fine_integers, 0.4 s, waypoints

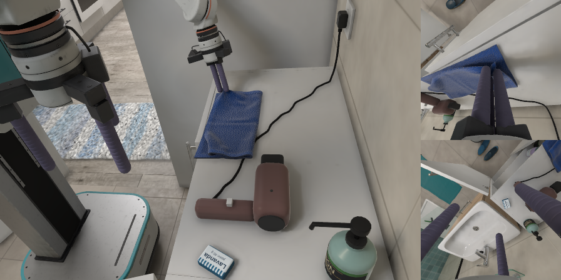R 565 -347 286, 0 0 -100, 0 100 0, 116. L 657 188 41, 21 -23 -95, 32 94 -16, 9. Camera 818 -636 563, -21 73 -65, 98 16 -13
56484,-34671,28590,-23,-31410,7,11600,65674,18782,4139,4381,28482,-2879,917

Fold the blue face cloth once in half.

56554,-34690,28545,-27,-31412,11,11600,66120,18764,5383,4386,28500,-2870,629
